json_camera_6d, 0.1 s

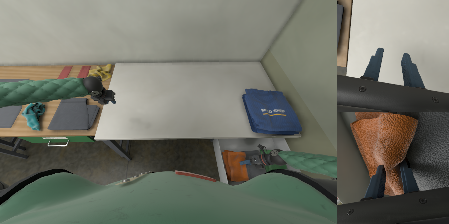R 498 345 903, -57 43 70, 82 30 48, 26. L -352 -59 824, 0 29 96, 100 0 0, 33. Base. Head 0 58. Camera 1673, 0 -52 -85
{"right": {"position": [0.498, 0.345, 0.903], "rotation": [0.001, -0.848, 0.530, 0.821, 0.303, 0.484], "gripper": 0.026}, "left": {"position": [-0.352, -0.059, 0.824], "rotation": [0.003, -0.958, 0.287, 1.000, 0.003, -0.001], "gripper": 0.033}, "base": [0.000, 0.000, 0.000], "head": [0.001, 1.013]}

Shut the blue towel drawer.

{"right": {"position": [0.501, 0.344, 0.900], "rotation": [0.001, -0.848, 0.530, 0.821, 0.303, 0.484], "gripper": 0.026}, "left": {"position": [-0.352, -0.059, 0.824], "rotation": [0.003, -0.958, 0.287, 1.000, 0.003, -0.001], "gripper": 0.033}, "base": [0.000, 0.000, 0.000], "head": [0.002, 1.013]}
